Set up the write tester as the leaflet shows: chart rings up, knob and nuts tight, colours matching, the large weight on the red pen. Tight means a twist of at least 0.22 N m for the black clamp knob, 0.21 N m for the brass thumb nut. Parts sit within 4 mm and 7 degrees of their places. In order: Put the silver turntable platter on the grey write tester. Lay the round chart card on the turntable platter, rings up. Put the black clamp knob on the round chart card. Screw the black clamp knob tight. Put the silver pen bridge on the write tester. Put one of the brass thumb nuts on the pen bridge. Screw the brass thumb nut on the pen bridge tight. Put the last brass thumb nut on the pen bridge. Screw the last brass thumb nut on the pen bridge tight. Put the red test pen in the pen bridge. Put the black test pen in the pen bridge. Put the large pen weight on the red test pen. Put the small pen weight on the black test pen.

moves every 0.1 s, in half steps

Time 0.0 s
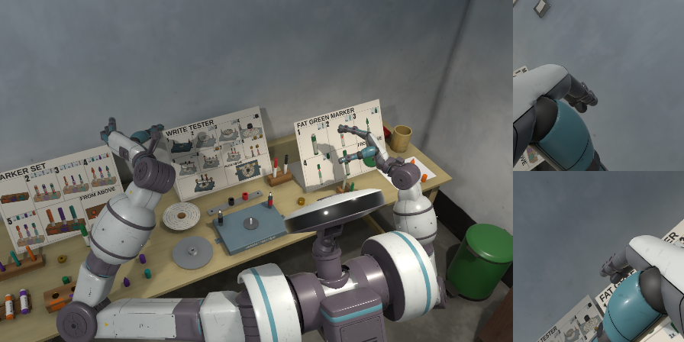C542 R575754566401506512509471595119t521487652i530630654m506630655e653852471 L405696514508518598600505491119t521513652i530370654m506370654e379776404

hold
R500496500e506494499 L500496500e502504508
R500486500e521478496 L501486497e507508526
R502474499e529460494 L501474497e511504539
R502462499e530448493 L502462499e514496544
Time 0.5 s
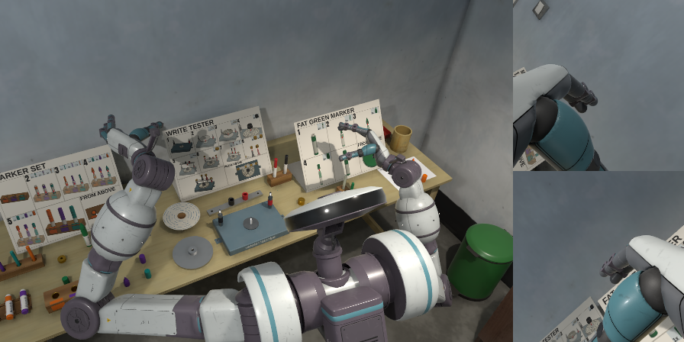C542 R575750566401507512509471595119t521487652i530630654m506630655e657848471 L406692513508518598600505491119t521513652i530370654m506370654e380777409

R502452499e528440497 L502452499e515484546
R500442500e528436501 L500442500e517476550
R500444500e523438501 L500444500e515472542
R500450500e517444498 L500452500e513472529
R500456500e512450494 L500456500e513472520
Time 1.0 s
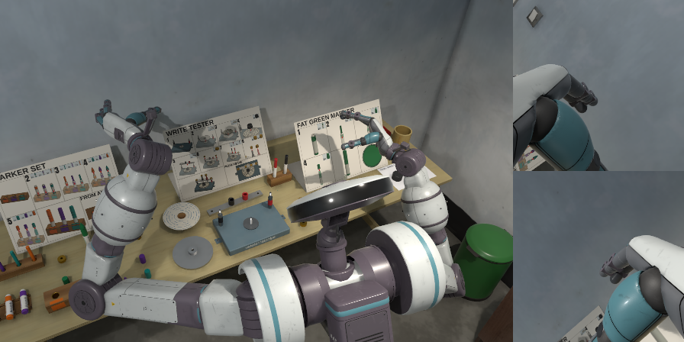C542 R575737566401506512509471595119t521487652i530630654m506630655e663832471 L406679513508518598599505491119t521513652i530370654m506370654e384771419

R499452498503500501500e512448496 L500452500e512468523
R500454500e512450496 L500454500e513470520
R502456499e510450497 L500456500e513470520
R500456500e510450497 L500456500e513470520
R500456500e510448497 L500456500e514470522
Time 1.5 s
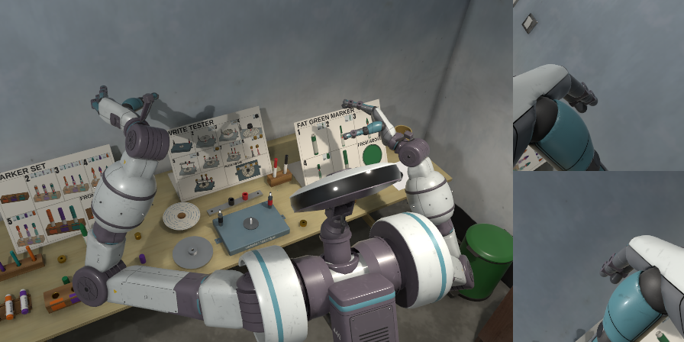C542 R575725566401506511509470595119t521487652i530630654m506630655e666819470 L406667513508518598599505491119t521513652i530370654m506370654e387763425

R500454500e511448499 L500454500e516468521
R500456500e510450497 L501456502e516470521
R500456500e507450496 L500456500e517470520
R501456502e509446495 L500456500e519472524
R500456500e512444494 L500456500e523472526
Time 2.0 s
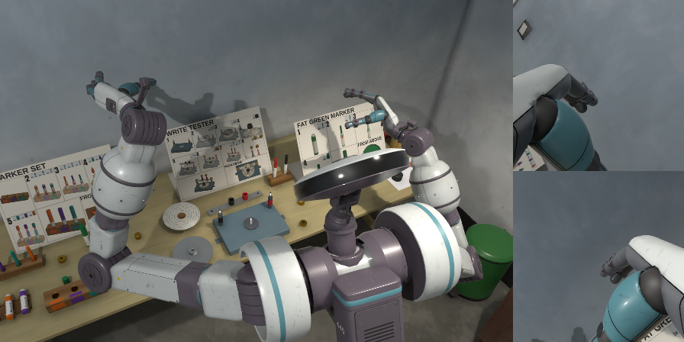C542 R575713566401506512509470595119t521487652i530630654m506630655e668806469 L406655513508518598599505491119t521513652i530370654m506370654e391755431

R500464500e512446489 L502464504e527478526
R500476500497500499500e509454482 L500476504e529490521
R501492502e510470485 L498492505e529504525
Re510486493 L498502505e521510523
R499506503
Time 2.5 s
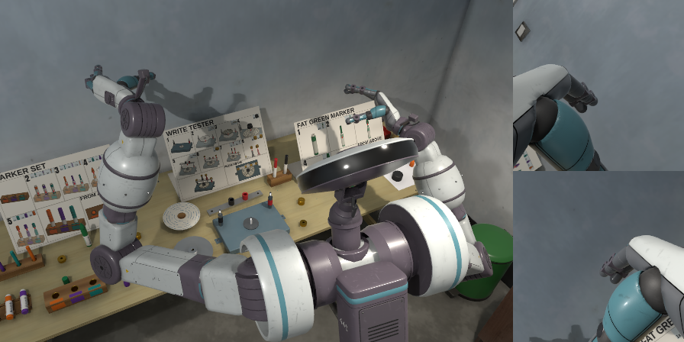C542 R575710566401506511509471595119t521487652i530630654m506630655e671796466 L405652514508518598599505491119t521514652i530370654m506370654e398753437

L500496500
hold
hold
B496499503
B484498511
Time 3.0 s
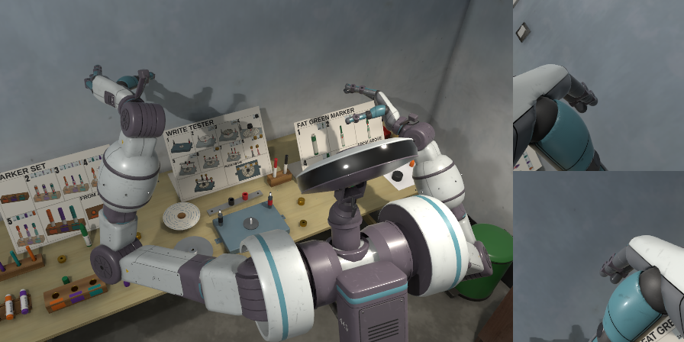C542 R574710566401507511509471595119t521487652i530630654m506630655e671796466 L405652513507518598600505492119t521514652i530370654m506370654e398753436

B468495522
B454492531
B446491536
L508490485500500500500 B447491535
B455492530
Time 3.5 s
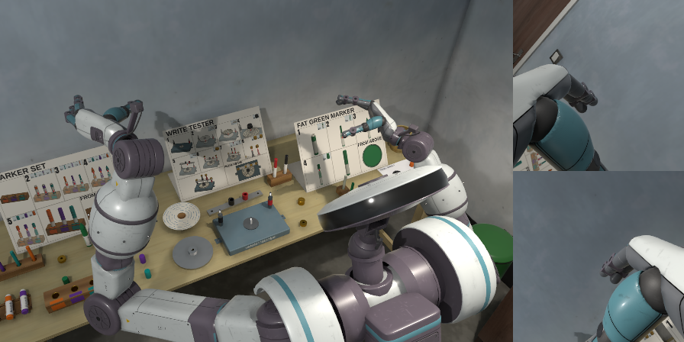C542 R567709544400506500498471596119t521487652i530630654m506630655e672796458 L404651472496518598600505503119t521514652i530370654m506370654e404753401

B470495520
B488498509
hold
hold
hold
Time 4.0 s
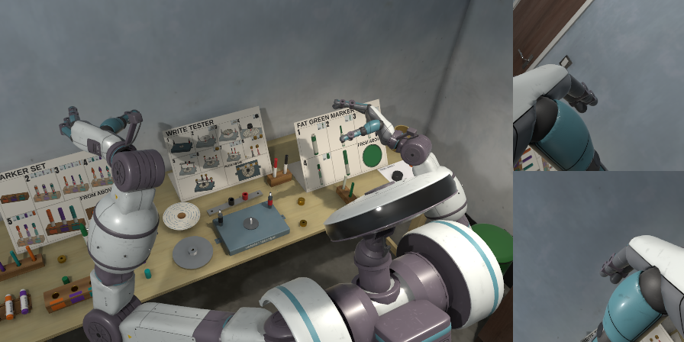C542 R564710542400507497496471596119t521487652i530630654m506630655e673796456 L403652467494519598600504505119t521514652i530370654m506370654e407753389

hold
hold
hold
hold
hold
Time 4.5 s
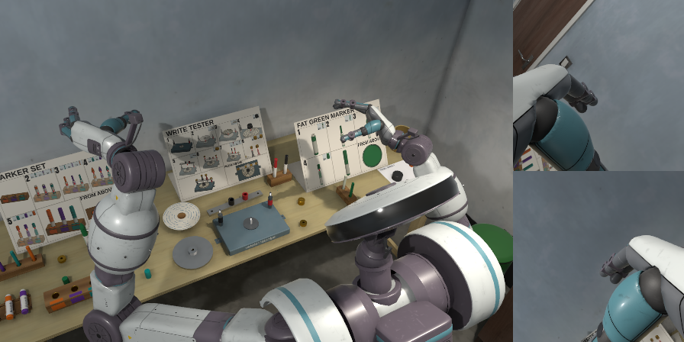C542 R565710541400506497496471596119t521487652i530630654m506630655e673796456 L404652466494519598600505505119t521514652i530370654m506370654e407753389

hold
hold
L502498499
L505500504498500501500
L510502511497502504500
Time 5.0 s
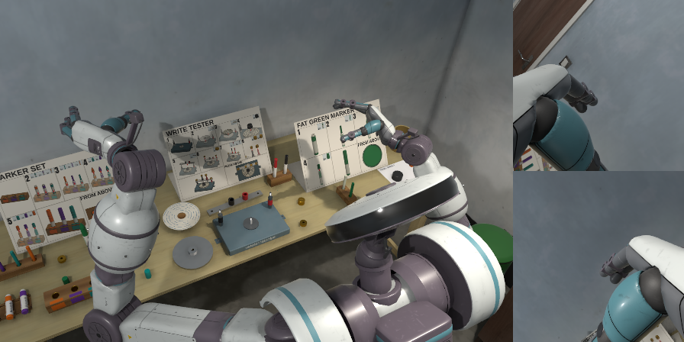C542 R565710541400506497496471596119t521487652i530630654m506630655e673796456 L405652466494519598600505505119t521514652i530370654m506370654e407753389

L518502518495502507500e495492494
L525502523494502510500e491486491
L531502529493504513500e491480491
L539506536490506515500e490480494
L545510542489506517500e490476489
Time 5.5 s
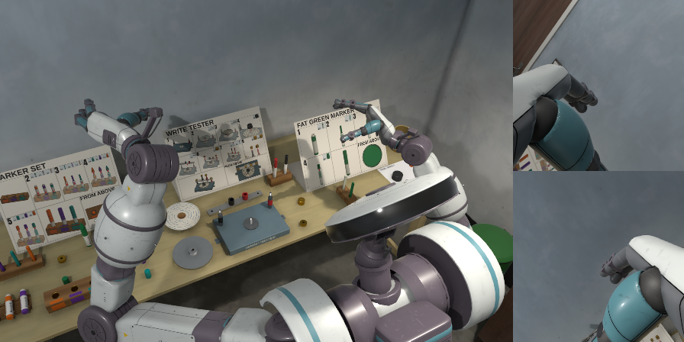C542 R565710541400506497496471596119t521487652i530630654m506630655e673796456 L412653473495525597599516501119t521514652i530370654m506370654e405749388

L548518545487506518500e489474488
L550524548483506520500e486472487
L551532550483508523500e487470484
L552538552481508524500e485468481
L552550552481510524500e487468475
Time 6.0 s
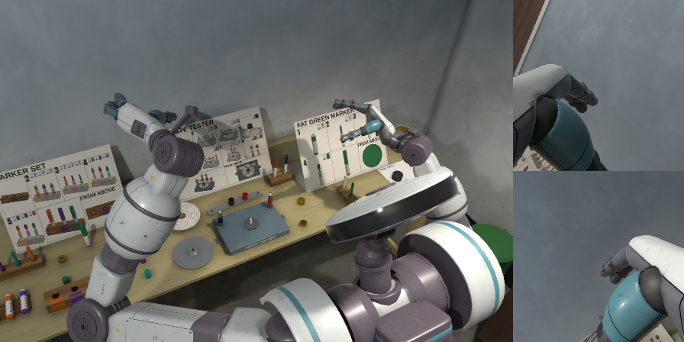C542 R565710541400506497496471596119t521487652i530630654m506630655e673796456 L425662486493538592594534493119t521514652i530370654m506370654e402741384

L551560550478510523500e484466474
L547572547476510524500e485466472
L543580543475508525500e485466472
L537588537474508523500e485464467
L530598532473510521500e488466464
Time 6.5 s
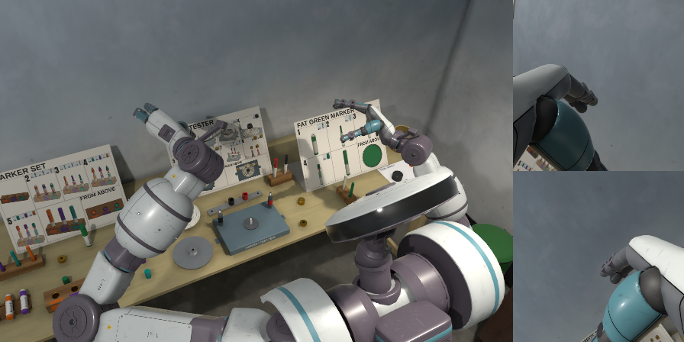C542 R565710541400506497496471596119t521487652i530630654m506630655e673796456 L436682497489555582584550478119t521514652i530370654m506370654e399733378

L522604525473510521500e489468461
L516610517472508519500e488468459
L509618509471508518500e490470460
R500500500 L503616501472508515500e491472457
L499618494471506513500e490474460
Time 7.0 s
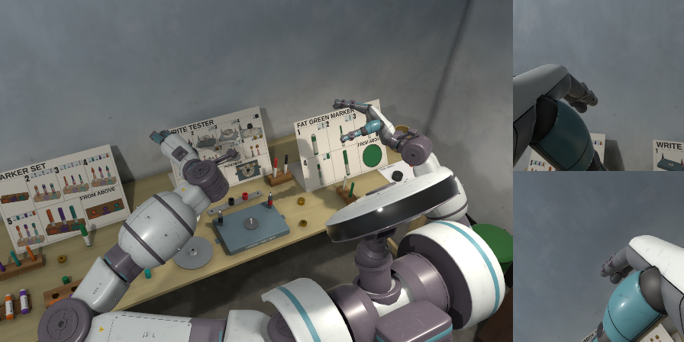C542 R565710541400506497496471596119t521487652i530630654m506630655e673796456 L438712499483571568573555460119t521514652i530370654m506370654e396725368

L495614487472506512500e493476461
L490612481474506511500e495478460
L486608473475506509500e497480459
L486604469476504506500e496484462
L485594467478504505500e499484464
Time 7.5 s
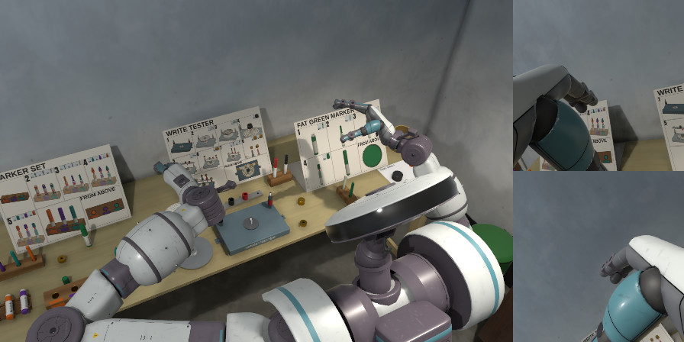C542 R565710541400506497496471596119t521487652i530630654m506630655e673796456 L435740492478583552567551446119t521514652i530370654m506370654e395720359

L487586466478502505500e498486470
L487578466481502503500e499486471
L490572467483502502500e499490476
L490558472485502501500e500492478
L493548474487502500500e500494482
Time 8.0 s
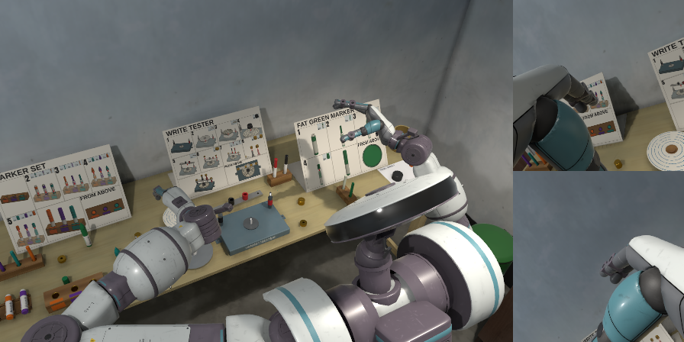C542 R565710541400506497496471596119t521487652i530630654m506630655e673796456 L432759484477589539564544438119t521514652i530370654m506370654e394718352

L493538479491500500500e501498484
L496528484493500499500e501500488
L497516490e502500495
Le499496498
hold
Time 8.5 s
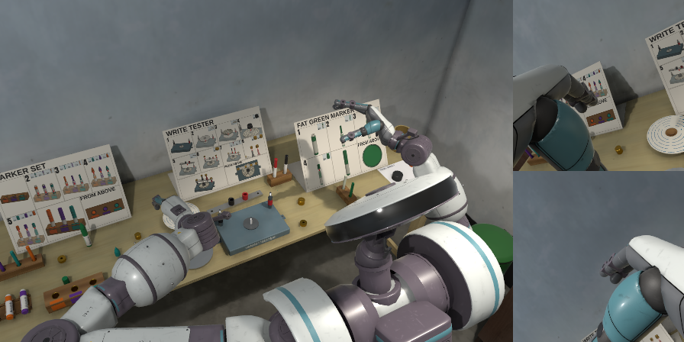C542 R565710541400506497496471596119t521487652i530630654m506630655e673796456 L431764481477590536564542436119t521514652i530370654m506370654e394717349

L501496502
hold
hold
Li499500500m500504500
Li497500500m500529496
Li494500499m501562475
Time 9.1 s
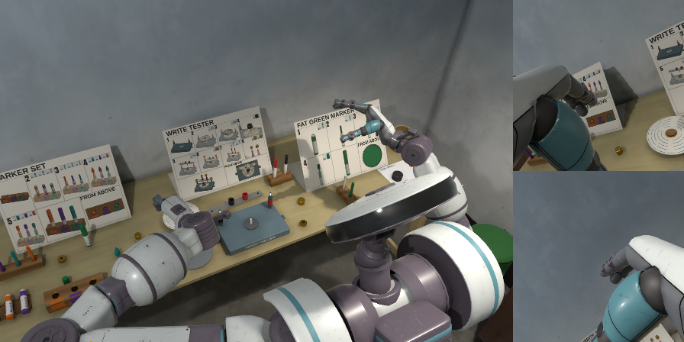C542 R565710541400506497496471596119t521487652i530630654m506630655e673796456 L431764481477590536564542436114t521514652i528371654m506388653e394717349

Li493500499m502564452
Lm502542448
Lm502517467
Lm501505488
Lm501502493
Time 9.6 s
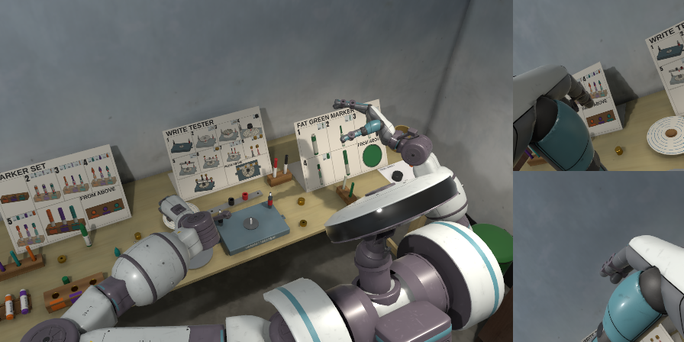C542 R565710541400506497496471596119t521487652i530630654m506630655e673796456 L431764481477590536564542436086t521514652i522371653m508445598e394717349

hold
Li500503501
L500504500t500496501i499511502
L498512501498502496500t500493502i499514502
L496528502497504490500t500490501i500514501
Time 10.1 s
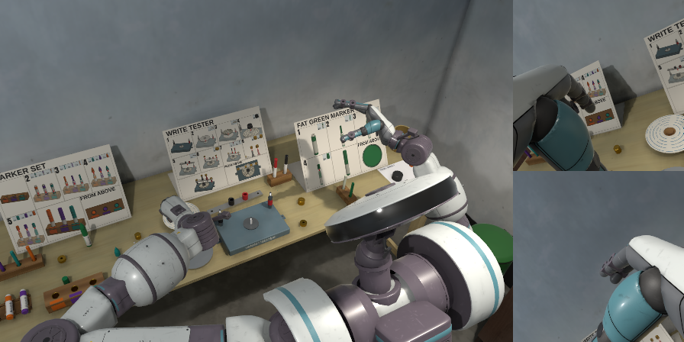C542 R565710541400506497496471596119t521487652i530630654m506630655e673796456 L431765481479591535564540435075t522509653i521383655m509445594e394717349

L493544504498506483500t500489500i500511500
L491564505497508477500t500489500i500511500
L488580506497510472500t500490500i500511495
L487592509495512469500t500490500i501511489
L487596509495514464500t500490499i502510484e504508482
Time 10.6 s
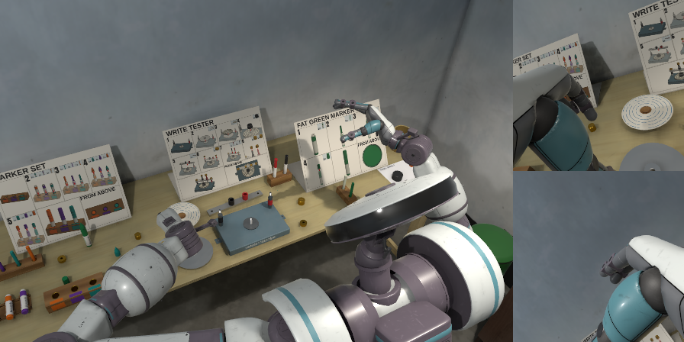C542 R565710541400506497496471596119t521487652i530630654m506630655e673796456 L430784483502595532566523428049t522492653i522402647m509445594e395721344

L487596509495512464500t500490493i503509485
L487594509496512466500t501489487i501503492
L488588506497512468500t502489482i501503496
L489572506498510474500
L491552505499506480500t501496492
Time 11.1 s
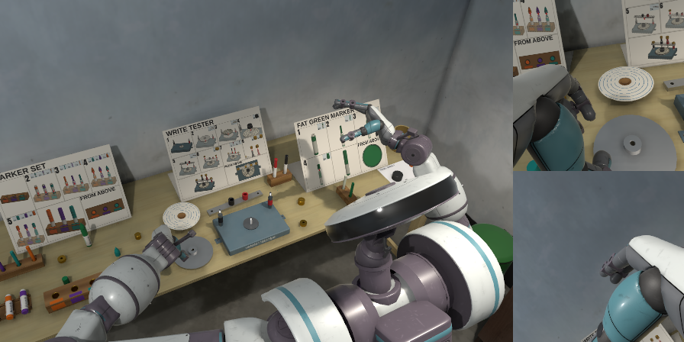C542 R565710541400506497496471596119t521487652i530630654m506630655e673796456 L429805485530592527562503422029t524476635i525409635m509445594e395724343

L497534504500504487500t500497497i500501500
L499516503t500499502i500503500m500501499
L500506500t500501499i500501500
Lt500502501
Lt500497498i500502499m500500498
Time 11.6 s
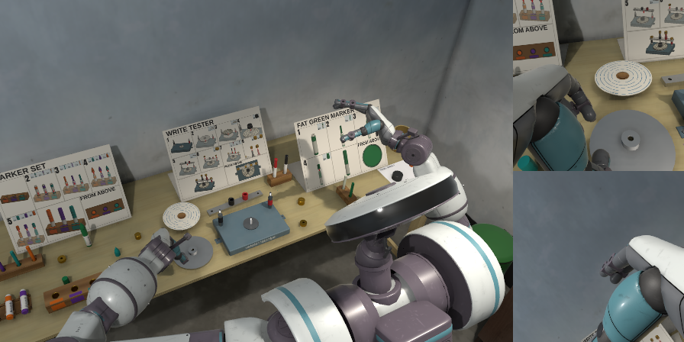C542 R565710541400506497496471596119t521487652i530630654m506630655e673796456 L429808485534590527561501421027t524476634i525411635m509446593e395725343

Lt500499499i500499500m499500500
L505504504t500499500i500501500
L510508511499500498500t501500500i499498501m500500501
L524516524t501500500i500499500e499506537
L535524536t500500499i500499500
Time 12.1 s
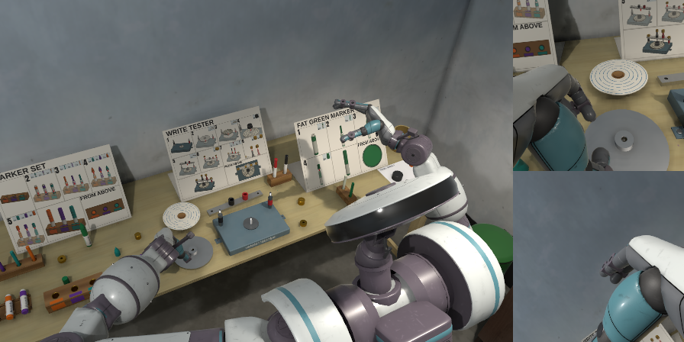C542 R565710541400506497496471596119t521487652i530630654m506630655e673796456 L432810488535590527561500421025t525474633i525410635m509446592e395726347

L540532542
L540540542
L532544531499500498500
L518546518
L505542506
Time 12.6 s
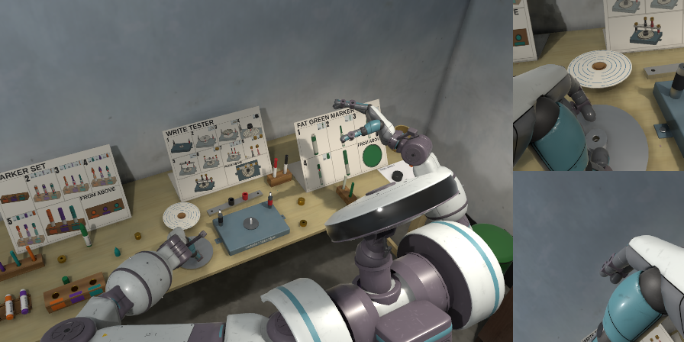C542 R565710541400506497496471596119t521487652i530630654m506630655e673796456 L439821496536590526561498421026t524474633i525410635m509446593e396733359

L503534501
L500522500
hold
hold
hold
Lt500497500i500503500
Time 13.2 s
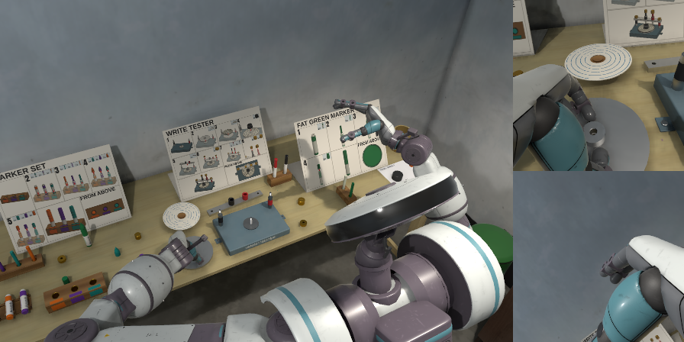C542 R565710541400506497496471596119t521487652i530630654m506630655e673796456 L439824496535590526561499421025t524474633i525410635m509446593e397736360

Lt500496501i500504501
Li500504500
Lt500497500i501505500
Lt500497500i501505500
Li501505500
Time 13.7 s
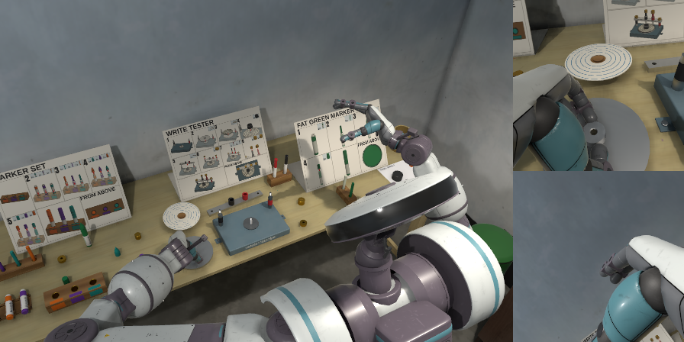C542 R565710541400506497496471596119t521487652i530630654m506630655e673796456 L439824496535590526561499421017t524469633i526417635m509446593e397736360

Lt500497500i500499500
Lt500497500
Lt500497500
Lt500499499i500505499
L500500500t501493496i502511496m500500497
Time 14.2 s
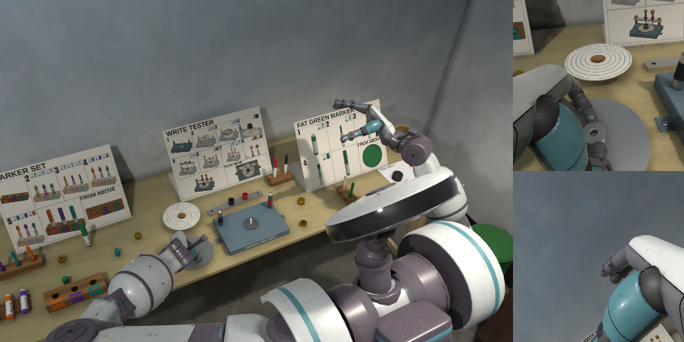C542 R565710541400506497496471596119t521487652i530630654m506630655e673796456 L439824496535590526561499421014t524466633i526417635m509446592e397736360

Lt501487494i502516493m500501496
Lt502486494i503515493
Lt502485495i503515494m500500496
Lm500500496
Lm500500496
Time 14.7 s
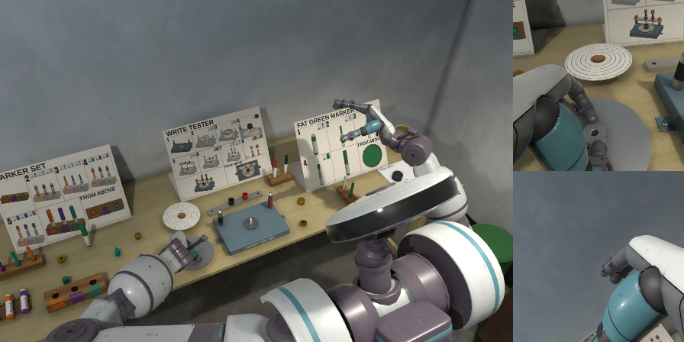C542 R565710541400506497496471596119t521487652i530630654m506630655e673796456 L439824496536590526561499421012t525465633i527419635m509446586e397736360

Li502516493m500500496
hold
Lm500500496
L500494500
L500484500e497488499
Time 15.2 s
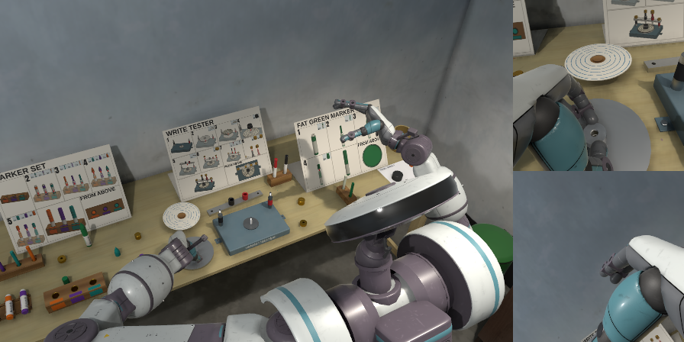C542 R565710541400506497496471596119t521487652i530630654m506630655e673796456 L439824496536590526561499421012t525465633i526419635m509446581e397736360

L498460501t501485493m500499498e495476496
L498434501e494468489
L501408502e493460486
L505396502m500499499e493456486
L515390508500502500500e495460494
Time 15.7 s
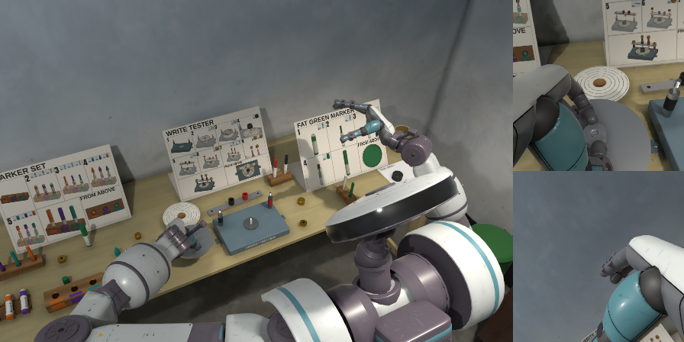C542 R565710541400506497496471596119t521487652i530630654m506630655e673796456 L440805496535590526561499421012t525465633i526419636m509445579e395728357

L529392516500504500500e497458511
L552410527500508500500
L572428539500512500500
L582456540497514499500
L578476541497512499500
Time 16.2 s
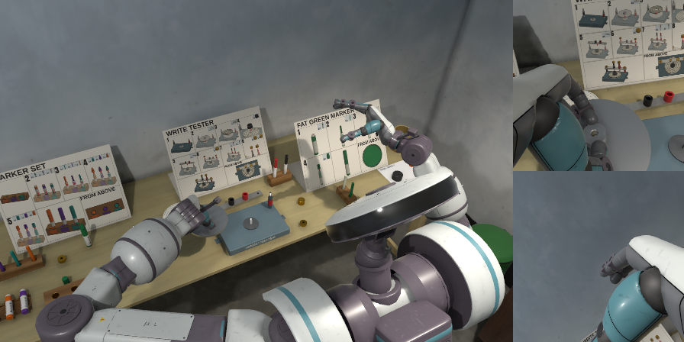C542 R565710541400506497496471596119t521487652i530630654m506630655e673796456 L456787504538590522554498416012t525465633i526419636m509445578e395722366

L560492529499510498500e508498554
L540496520
L521496509500504500500
L508498503
hold
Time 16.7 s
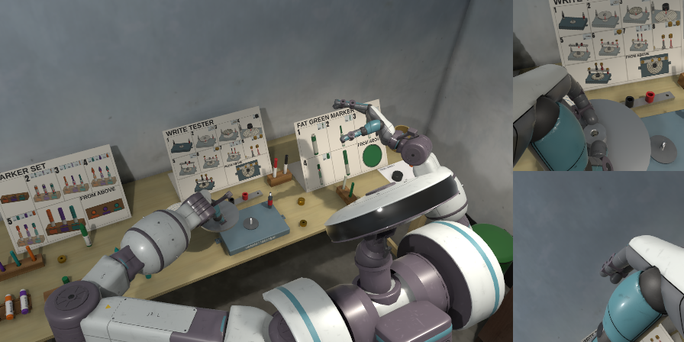C542 R565710541400506497496471596119t521487652i530630654m506630655e673796456 L463787508539590520551498414012t525465633i526419636m509445578e397722375

hold
L500498500
L509498504
L522498511502500499500
L543500525
L560502536503500501500e516512561
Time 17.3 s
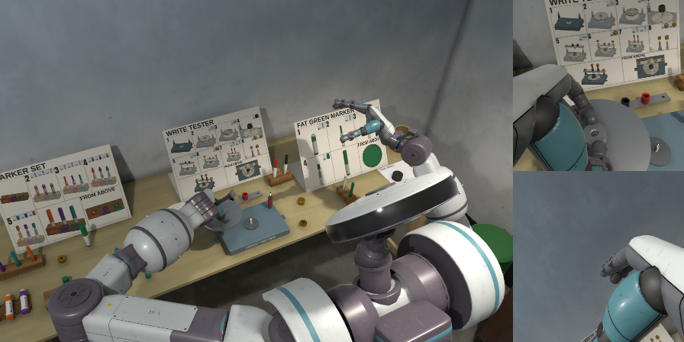C542 R564710541400506497496471596119t521487652i530630654m506630655e673796456 L467787510539589521551498414012t525465633i526419636m509445578e398723378

L572502543e522512577
L579504547e527516583
L580506546503500501500e529516582
L578512545e532520578
L561532534e530530561
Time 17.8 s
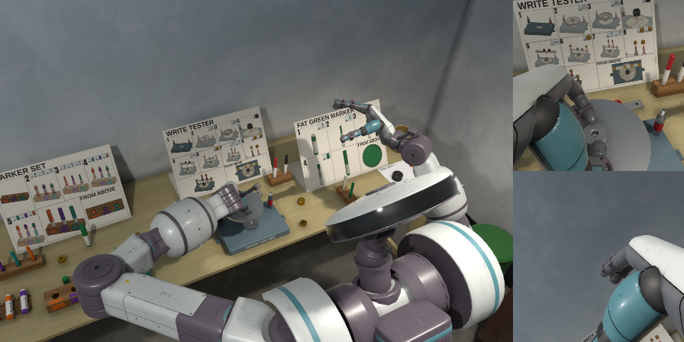C542 R565710541400506497496471596119t521487652i530630654m506630655e673796456 L486789522539590522551500414012t525465633i526419636m509445578e404727398

L542552523e524538542
L517566511e517540520
L505566502e513540507
L497550499e506528499
L501536497e504520498
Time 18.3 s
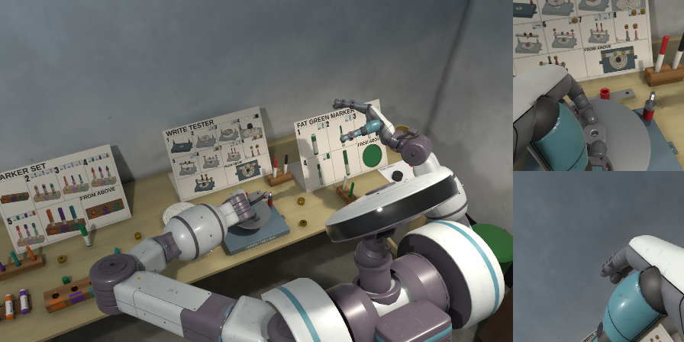C542 R565710541400507497496471596119t521487652i530630654m506630655e673796456 L492804525539590522551500414012t525465633i526419636m509445578e408736404

L502514499e502510499
L499504498e499500498
hold
hold
hold
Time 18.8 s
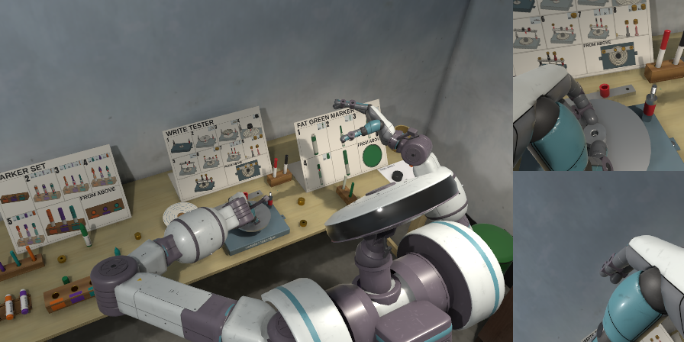C542 R565710541400506497496471596119t521487652i530630654m506630655e673796456 L492806525539589523551500414012t525465633i526419636m509445578e409737404

L500500500
L500504500
L500508500
L500510500
L500510500
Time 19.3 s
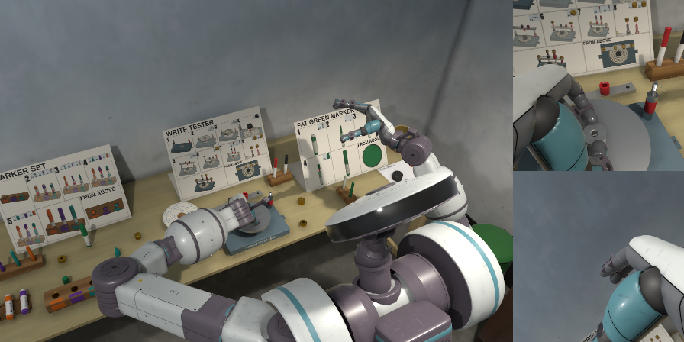C542 R565710541400506497496471596119t521487652i530630654m506630655e673796456 L492808525539589523551500414012t525465633i526419636m509445578e409739404

L501510497
L501508497
L502508499
L500508500
L500510500
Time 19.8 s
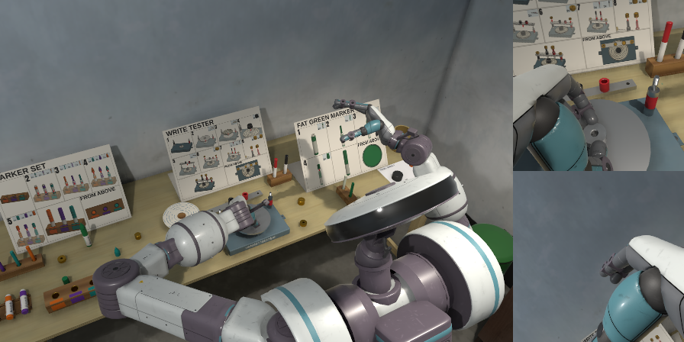C542 R565710541400506497496471596119t521487652i530630654m506630655e673796456 L492811525539589523551500414012t525465633i526419636m509445578e409740404

L500510500
L500510500
L500508500
L501510497
L502510499
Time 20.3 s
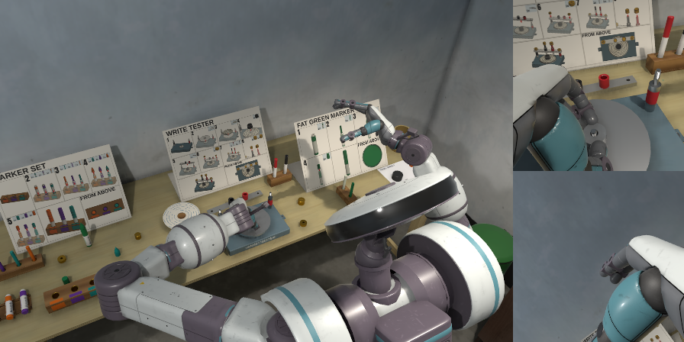C542 R565710541400506497496471596119t521487652i530630654m506630655e673796456 L492814525539589523551500414012t525465633i526419636m509445578e410742404

L500510500e502502504
L500508500t501486494i503516492e502500504
L500506500e501500502
Le502502499
hold
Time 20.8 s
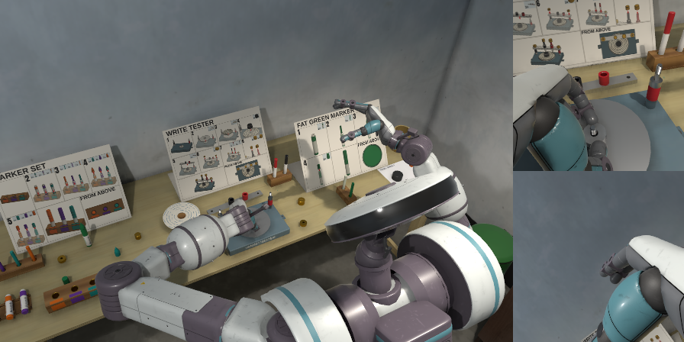C542 R565710541400506497496471596119t521487652i530630654m506630655e673796456 L492816525539589523551500414012t525465633i526419636m509445578e410743404

hold
hold
L500498500
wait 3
L500500500t501488496i503514493
Lt500495498i501506497
Lt500501500i499500500
Li499499500
Lt500501500i500499500
Lt500501500i500499500
Lt500503500i500498500
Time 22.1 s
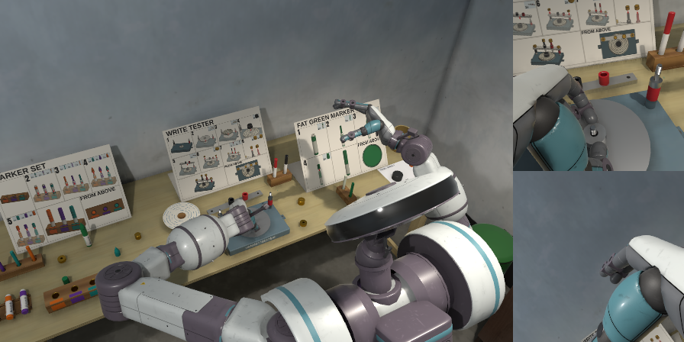C542 R565710541400506497496471596119t521487652i530630654m506630655e673796456 L492816525539589523551500414015t525466633i526417636m509445578e410743404

Lt500507501i499493499m500501503
Lt500510501i499490499m500500507
Lt500506500i499493499m500500507
Li500498500m500500508
Lm500500507
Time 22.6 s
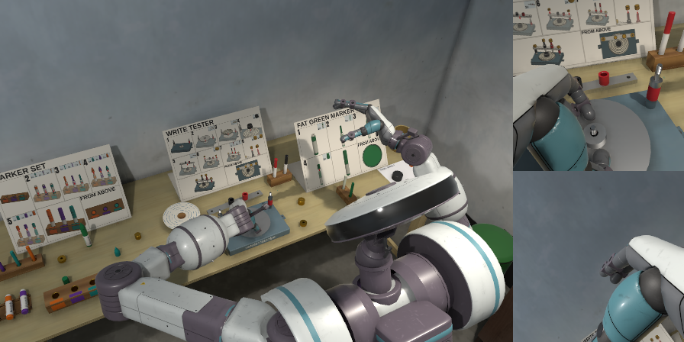C542 R565710541400506497496471596119t521487652i530630654m506630655e673796456 L492816525539589523551500414028t524475634i525408635m509445586e410743404

Li500501500m500501506
L500492500m500500504
L500482500
L500460500
L502440499e491466500
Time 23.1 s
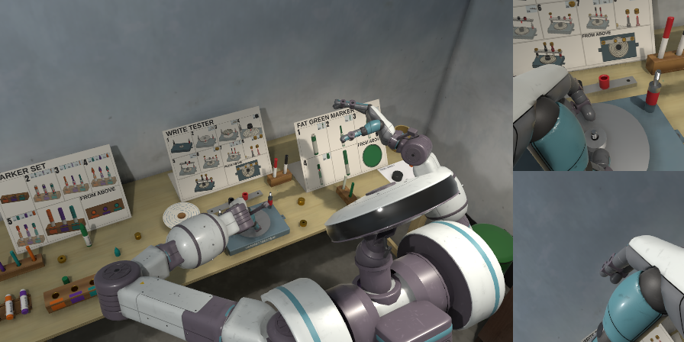C542 R565710541400506497496471596119t521487652i530630654m506630655e673796456 L492812525539589523551500414028t524475634i525409635m509445593e410742404

L500416500e489452501
L500400500e488444502
L500402500e489446501
L500414500500500500500e491452500
L500436500
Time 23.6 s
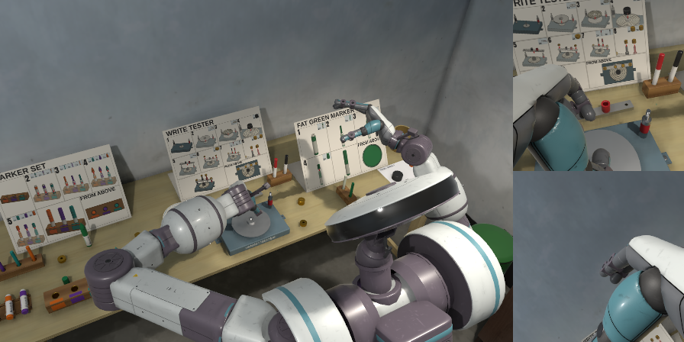C542 R565710541400506497496471596119t521487652i530630654m506630655e673796456 L492789525538589523551501414028t524475634i525409635m509445593e407729404

L500460500
L500480500
hold
hold
hold
Lt500503503i499493502m500499503
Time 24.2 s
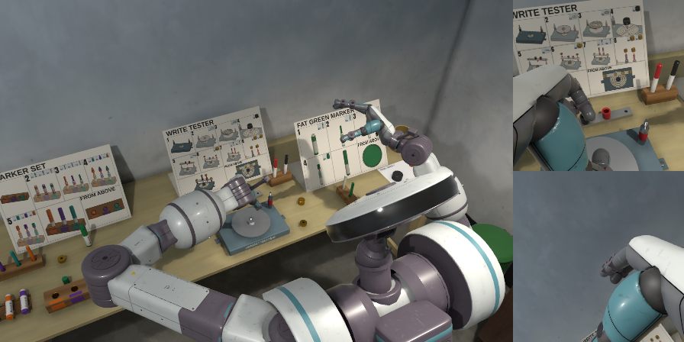C542 R565710541400506497496471596119t521487652i530630654m506630655e673796456 L492784525538589523551501414028t524475634i525409635m509445593e406726404

Lt500518513i499474506m498491520
Lt499540515i502450503m497454545
Lt497557500i504450498m498411539
Lt497550486i504460490m500405516
Lt497531481i504477490m499436494
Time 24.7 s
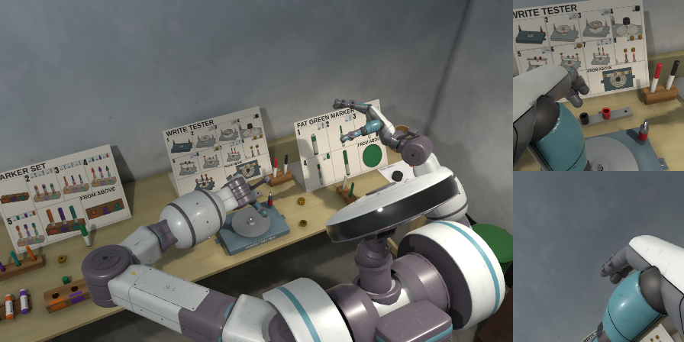C542 R565710541400506497496471596119t521487652i530630654m506630655e673796456 L492784525538589523551501414119t522537638i527348634m506354638e406726404

Lt499512489i503488494
Lt500504495m499493497
hold
Lt500495504i500501501m500500501
L496494502501500502500t500491509i500505505m500504504
L489486501500498504500t500488510i500508508m500508507
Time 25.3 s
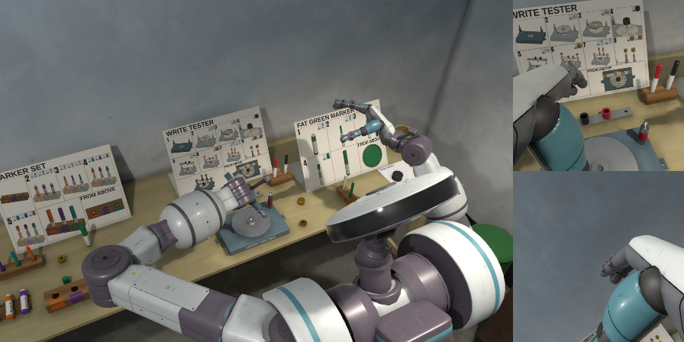C542 R565710541400506497496471596119t521487652i530630654m506630655e673796456 L492784525538589523551501414119t521540635i530341632m506341633e406726404

L471482501503496510500t500495505i500510509m500510509
L449484502504494516500t500497502i500506505m500505505e491478487
L425486503506490524500i500506505m500505504
L408484505507488530500i500504503m500504503
L399488505503488532500t500499501m500504503e490480481
